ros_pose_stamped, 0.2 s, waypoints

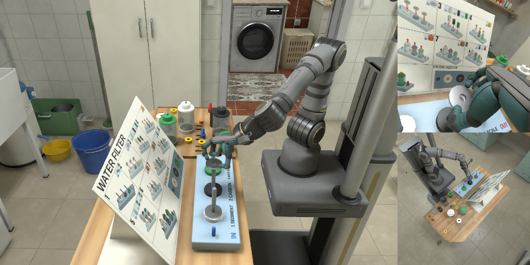R 382 214 140, 28 28 -92, 75 -66 2, 25, tips 13 14 91, 14 65 92, 5 38 53. Base. Camera 408 883 684, 2 -84 -55, -100 -2 0
pose: {position: {x: 0.3825, y: 0.2140, z: 0.1401}, orientation: {x: -0.892, y: -0.405, z: -0.187, w: 0.072}}
gripper: {position: 0.0251}
thumb: {thumb_x: 0.0134, thumb_y: 0.0139, thumb_z: 0.0905}
index: {index_x: 0.0137, index_y: 0.0653, index_z: 0.0915}
middle: {middle_x: 0.0053, middle_y: 0.0378, middle_z: 0.0534}
base: {forward: 0.0000, left: 0.0000, turn_left: 0.000}

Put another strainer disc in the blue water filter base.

pose: {position: {x: 0.3824, y: 0.2140, z: 0.1316}, orientation: {x: -0.892, y: -0.405, z: -0.187, w: 0.072}}
gripper: {position: 0.0097}
thumb: {thumb_x: 0.0133, thumb_y: 0.0178, thumb_z: 0.0897}
index: {index_x: 0.0135, index_y: 0.0611, index_z: 0.0904}
middle: {middle_x: 0.0053, middle_y: 0.0378, middle_z: 0.0533}
base: {forward: 0.0004, left: -0.0008, turn_left: 0.000}
